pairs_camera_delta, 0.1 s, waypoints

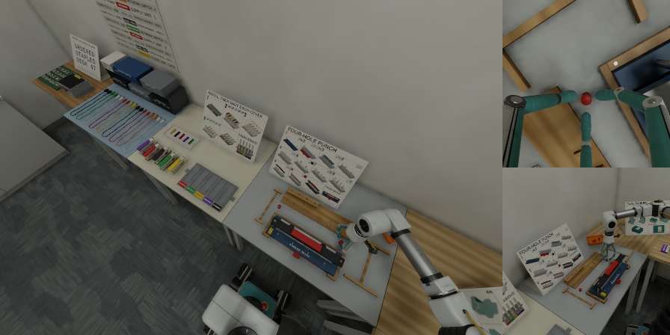R 433 351 972, 1 53 85, -100 -4 3, 32, tips 0 -22 200, 19 11 199, -20 11 200. Base. Camera 1042, -1 -53 -85

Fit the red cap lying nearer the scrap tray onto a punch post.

position x=+0 y=+7 z=+13 rotation rx=+0.1 ry=+0.0 rz=+0.0 grip=+1 thumb thumb_x=+0 thumb_y=+0 thumb_z=+0 index index_x=+0 index_y=+0 index_z=+0 middle middle_x=-1 middle_y=+1 middle_z=+0 | base forward=+0 left=+0 turn_left=+0.0
